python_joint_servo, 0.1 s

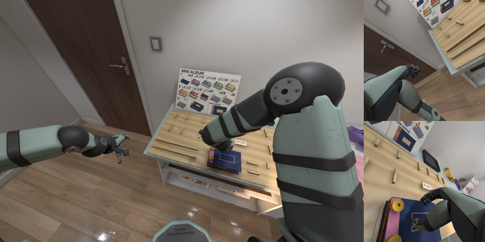R joints 137 0 25 122 53 -4 67, 452 -227 83, 0 0 -100, 50 -87 0, 42, tips 12 12 104, 19 67 106, 5 67 105, -8 34 55. L joints 136 54 43 131 56 19 -21, 458 247 117, -1 1 -100, -100 -1 1, 81, tips 13 25 94, 18 -104 95, 4 -105 96, -11 -105 93. Torso joints 680. Base. Camera 135 -3 616, 71 -4 -71, -6 -100 0
right.servo_j([2.390, 0.004, 0.442, 2.122, 0.929, -0.077, 1.166])
right.gripper.move(0.042)
right.move_thumb(0.012, 0.012, 0.104)
right.move_index(0.019, 0.067, 0.106)
right.move_middle(0.005, 0.067, 0.105)
right.move_ring(-0.008, 0.034, 0.055)
left.servo_j([2.380, 0.937, 0.755, 2.279, 0.974, 0.338, -0.372])
left.gripper.move(0.081)
left.move_thumb(0.013, 0.025, 0.094)
left.move_index(0.018, -0.104, 0.095)
left.move_middle(0.004, -0.105, 0.096)
left.move_ring(-0.011, -0.105, 0.093)
torso.move(0.680)
base.move(0.000, 0.000, 0.000)

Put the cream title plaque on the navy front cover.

right.servo_j([2.416, 0.157, 0.290, 2.131, 0.799, 0.134, 0.819])
right.gripper.move(0.043)
right.move_thumb(0.012, 0.012, 0.105)
right.move_ring(-0.008, 0.034, 0.054)
left.servo_j([2.381, 0.939, 0.754, 2.280, 0.975, 0.338, -0.373])
left.move_thumb(0.013, 0.026, 0.094)
left.move_index(0.018, -0.103, 0.095)
left.move_ring(-0.011, -0.104, 0.093)
